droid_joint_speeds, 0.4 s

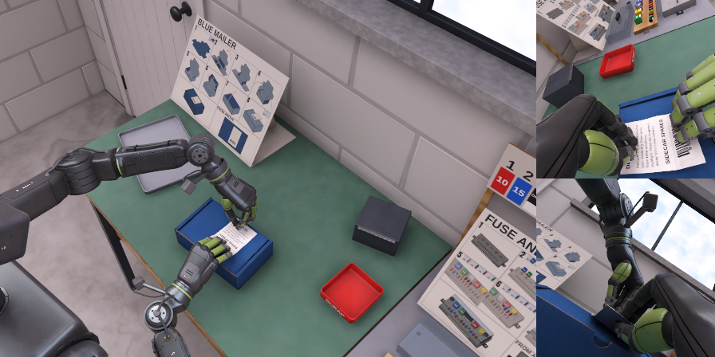R joints 12 26 -59 117 -72 -61 85, 468 -65 941, 89 3 -46, 46 2 89, 0, tips 15 43 123, 20 53 125, 5 52 124, -12 48 121, -27 51 109. L joints 73 9 -68 61 90 -68 -28, 546 -64 947, -14 -4 -99, -27 96 0, 0, tips 15 -42 123, 22 -51 126, 4 -50 125, -13 -50 122, -28 -53 109. Torso joints 435. Base. Camera 18 -572 2012, 50 39 -77, 61 -79 0

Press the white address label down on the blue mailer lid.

[0.00, 0.00, 0.00, 0.00, 0.00, 0.00, 0.00, 1.00, 0.000, -0.005, 0.003, 0.000, 0.003, 0.002, 0.000, 0.003, 0.002, 0.000, 0.000, 0.000, 0.000, 0.000, 0.000, -0.06, -0.02, -0.01, -0.06, -0.02, 0.05, -0.06, 1.00, 0.000, 0.000, 0.000, 0.000, 0.000, 0.000, 0.000, 0.000, 0.000, 0.000, 0.000, 0.000, 0.000, 0.000, 0.000, 0.000, 0.000, 0.000, 0.000]
